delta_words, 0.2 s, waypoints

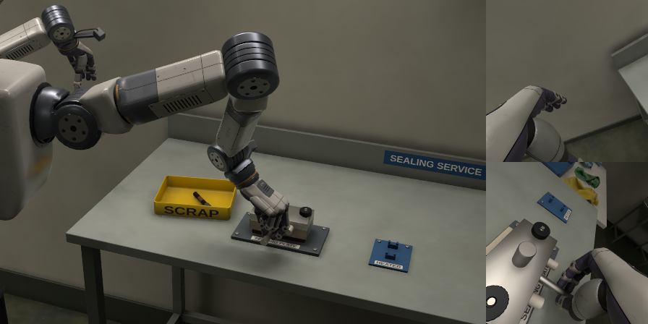R 86 829 1305, 1 100 2, 93 0 -38, 8, tips 15 34 125, 24 58 125, 7 57 125, -10 43 56, -22 42 51. L -428 637 1753, 0 100 0, -14 0 -99, 96, tips 15 12 123, 21 -106 124, 4 -106 125, -13 -107 122, -28 -104 102. Base. Camera 888, 1 45 90, 100 -3 0

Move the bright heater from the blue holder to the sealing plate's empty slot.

R right 4 ccw 4 close 8t501512497i499494498m500496498r500500500l500500500 L right 0 B500500500
